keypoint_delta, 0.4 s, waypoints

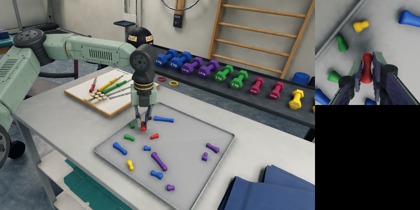R -29 465 579, 0 100 0, 99 0 13, 15. Base. Camera 511, 3 55 83, 100 -5 0

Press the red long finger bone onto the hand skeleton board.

R500482500515501502486501499 B500500500
